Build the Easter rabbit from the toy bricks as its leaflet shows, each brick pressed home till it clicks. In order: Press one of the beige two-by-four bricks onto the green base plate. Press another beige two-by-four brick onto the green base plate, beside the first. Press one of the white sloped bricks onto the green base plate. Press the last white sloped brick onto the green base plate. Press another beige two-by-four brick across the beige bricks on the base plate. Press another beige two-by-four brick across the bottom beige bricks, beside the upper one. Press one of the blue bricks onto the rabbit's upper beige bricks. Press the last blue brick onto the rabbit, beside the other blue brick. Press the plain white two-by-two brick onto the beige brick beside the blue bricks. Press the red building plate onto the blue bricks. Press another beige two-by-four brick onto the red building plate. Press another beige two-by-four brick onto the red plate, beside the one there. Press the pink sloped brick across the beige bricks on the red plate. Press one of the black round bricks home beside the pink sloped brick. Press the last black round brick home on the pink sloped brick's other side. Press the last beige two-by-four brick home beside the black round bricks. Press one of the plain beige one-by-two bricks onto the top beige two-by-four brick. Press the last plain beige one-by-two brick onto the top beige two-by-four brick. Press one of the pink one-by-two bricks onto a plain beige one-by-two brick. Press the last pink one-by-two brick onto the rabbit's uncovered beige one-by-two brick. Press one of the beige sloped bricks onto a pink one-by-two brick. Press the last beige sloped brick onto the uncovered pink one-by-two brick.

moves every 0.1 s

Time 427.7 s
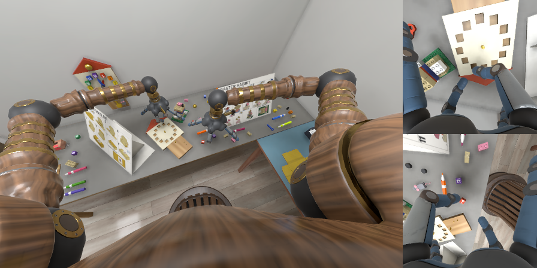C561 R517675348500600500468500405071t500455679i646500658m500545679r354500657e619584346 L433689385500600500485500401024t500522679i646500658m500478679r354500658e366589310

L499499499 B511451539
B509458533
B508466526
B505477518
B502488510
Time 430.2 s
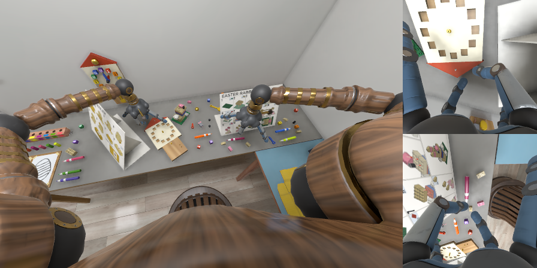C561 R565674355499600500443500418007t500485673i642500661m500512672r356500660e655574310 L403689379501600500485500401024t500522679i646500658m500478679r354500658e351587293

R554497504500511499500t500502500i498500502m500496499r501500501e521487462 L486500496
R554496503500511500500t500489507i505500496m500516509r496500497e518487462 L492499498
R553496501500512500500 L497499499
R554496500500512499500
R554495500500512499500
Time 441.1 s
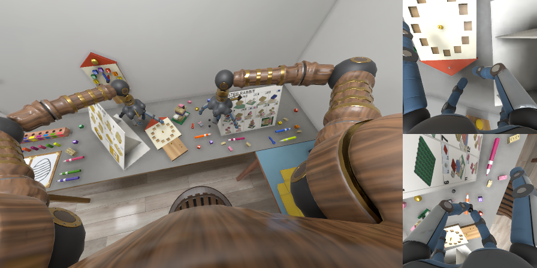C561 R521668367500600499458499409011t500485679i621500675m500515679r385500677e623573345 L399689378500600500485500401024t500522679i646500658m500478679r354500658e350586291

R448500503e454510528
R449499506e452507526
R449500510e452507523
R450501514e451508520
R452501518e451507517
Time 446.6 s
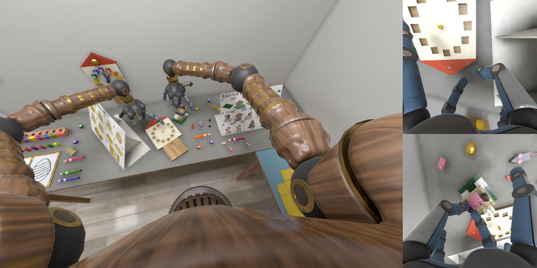C561 R457686414500600499458499409010t500486678i621500675m500515679r385500677e543590361 L399689378500600500485500401024t500522679i646500658m500478679r354500658e351586291

Rt500502499m500497498
R501499499t500499500i501500500m500501500
Rt500499500i501500500m500501500
Rt500498500m500501500
Rt500498500m500502500
Rt500495499i506500497m500505499r493500497
Rt500496500i513500492r481500490
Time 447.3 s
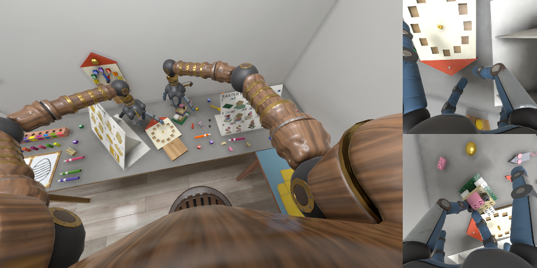C561 R457686414500600499458499409020t500480678i625500674m500520679r381500675e544590361 L399689378500600500485500401024t500522679i646500658m500478679r354500658e351586291

Rt500497500i512500492m500503500r480500489
Ri516500488r481500487
Ri513500489r487500490
Ri510500492r491500493
Rr495500496
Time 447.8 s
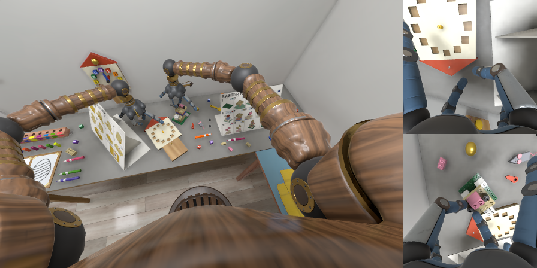C561 R457686414500600499458499409024t500479679i645500658m500522679r355500659e544590361 L399689378500600500485500401024t500522679i646500658m500478679r354500658e351586291

Ri503500498
R501497499r499500499 L501497499t500503500m500497500
R501491499e496493501 L501489499t500509500m500491500
R503484498 L501479499t500514500m500486500
R508478494i502500498 L501470499t500516500m500483500
R515476487 L502463499t500515500m500484500e497481501
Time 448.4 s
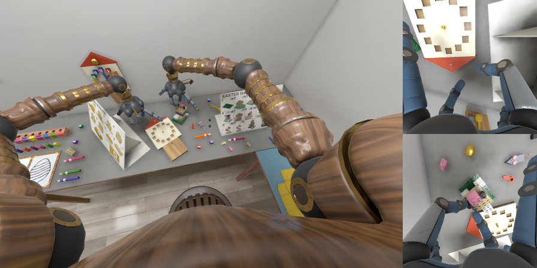C561 R459680413500600499458499409024t500479679i644500659m500522679r354500658e547585362 L399681378500600500486501401051t500536679i646500658m500466678r354500658e349582290

R525479479 L504456498e497474502
R534483472i503500497 L505450496
R540486467 L509449491
R542489465e548493497 L513451486e498475497
R542492465 L518454480e497475497
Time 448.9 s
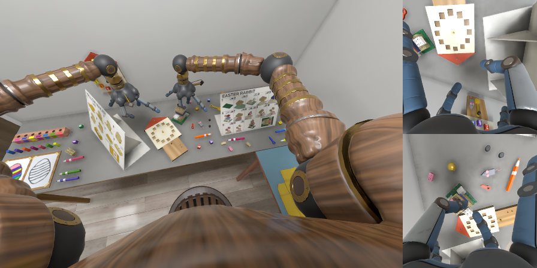C561 R476671398499600500458500409024t500479679i644500660m500522679r354500658e574580363 L402655374500600501486501401071t500545679i646500658m500455678r354500658e345566288

R542495465 L518457476499499500500
R542500464 L505462473499496500500
R542504464499500499500 L488468471499493500500e487483476
R542508464 L470478475499490499500e484486468
R541511465 L456488480499488499500e484492465
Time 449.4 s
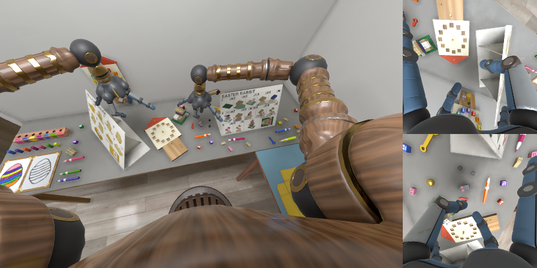C561 R500672380500600500458500409024t500479679i644500660m500522679r354500658e599579357 L400636361500600501496501400071t500545679i646500658m500455678r354500658e339555276

R540515466499500500500e537505482 L450495485499487500500e486499467
R539517467 L449499488499487500500e489501471
R537518470 L449501489500487500500e491502473
R534518472 L449502489500487501500e492502474
R530516475 L449503489500487501500e494503478
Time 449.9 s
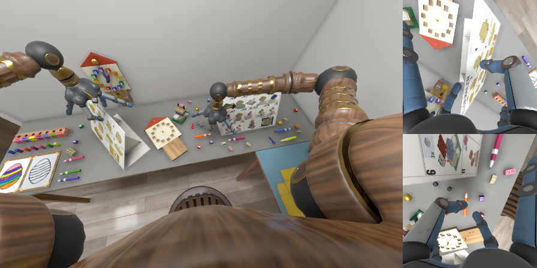C561 R521681363499600500458500409024t500479679i644500660m500522679r354500658e620582346 L371635354501600500521500402071t500545679i646500658m500455678r354500658e332555257

R526514477 L449504489500487501500e494504477
R522512481500500499500 L449505488500487501500e495505478
R519511484 L450507487500487500500e496505480
R516509486 L452509486500487500500e497504482
R513506490 L452510484500487501500
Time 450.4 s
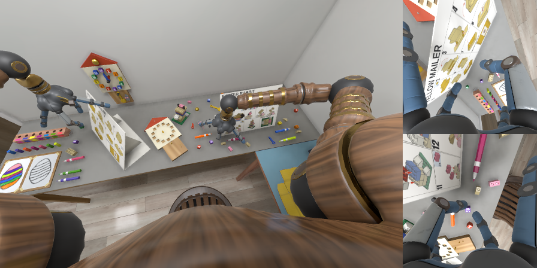C561 R532688353500600500458500409024t500479679i644500660m500522679r354500658e630585338 L343640347501600500545500410071t500545679i646500658m500455678r354500658e330557243

R507503494 L454513483500487501500
L456517483500487501500e498512485
L457523483500487501500e498513490
L459528485500487501500e499514493
R501500499 L463532487500487501500e500518498
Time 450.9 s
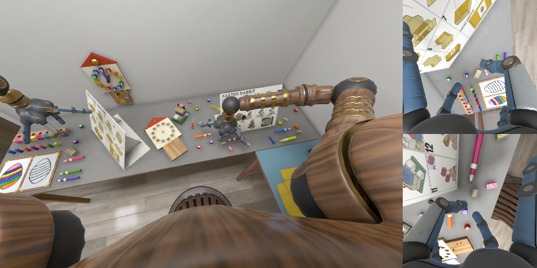C561 R534688352500600500458500409024t500479679i644500660m500522679r354500658e632585337 L318651338501600500566499425071t500545679i646500658m500455678r354500658e329563235

L465532489500487501500e501521499
L466535489500487501500e502522501
L467539490500487502500e502522506
L469540492500488502500
L471538494501488501500
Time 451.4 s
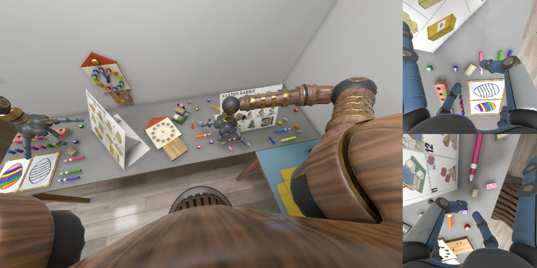C561 R534689352500600500458500409024t500479679i644500660m500522679r354500658e632585337 L298672332501600499582499443071t500545679i646500658m500455678r354500658e330576236

L474536494501489501500
L476534493500491501500e505520513
L479531494500493501500e505517515
L483527496501495502500
L487524497
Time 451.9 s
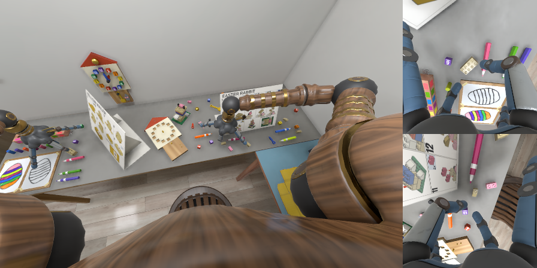C561 R534689352500600500458500409024t500479679i644500660m500522679r354500658e632585337 L285691329501600500591499458071t500545679i646500658m500455678r354500658e333588241

L491521498500500501500
L496518499
L500514499
L502507499
hold
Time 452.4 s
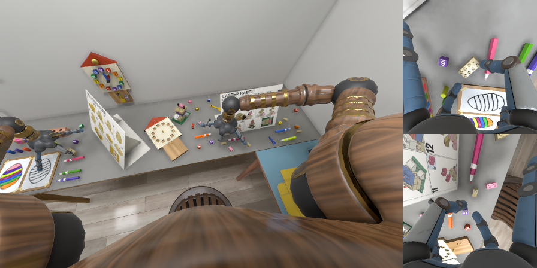C561 R534689352500600500458500409024t500479679i644500660m500522679r354500658e632585337 L282701328500600500591500458071t500545679i646500658m500455678r354500658e335594245

hold
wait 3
L502498500
R501500499
hold
L501498499
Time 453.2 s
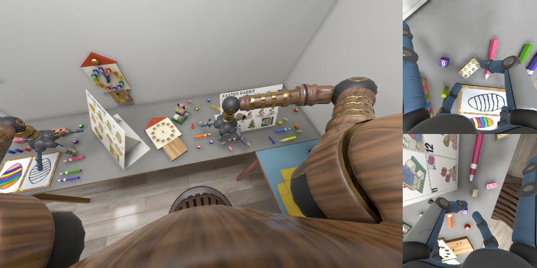C561 R534689352500600500458500409024t500479679i644500660m500522679r354500658e632585337 L282701328500600500591500458071t500545679i646500658m500455678r354500658e334594245

hold
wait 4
L502505499
L502512498500499500500
L502514499e504507509
L502513499e504506509
